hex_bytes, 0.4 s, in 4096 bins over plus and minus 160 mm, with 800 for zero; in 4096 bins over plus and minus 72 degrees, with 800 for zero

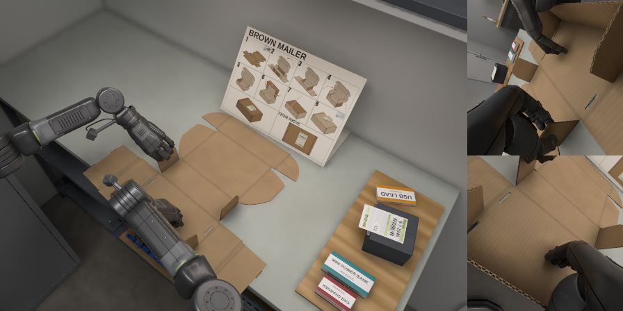R -206 948 479, -20 95 -22, 64 30 71, 94, tips 15 -6 123, 21 103 125, 4 102 125, -12 103 122, -28 102 103. L -213 906 702, 29 93 24, -65 0 76, 12, tips 16 -30 124, 21 -55 126, 4 -60 125, -13 -60 122, -28 -60 109. Base. Camera 1832, 1 79 61, 100 -1 0

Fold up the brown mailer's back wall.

800800800800800800000800800800800800800800800800800800800800800800800800800800800800FEE7FC7D77FB8008127FB8008508028008518017FE83D801800800800
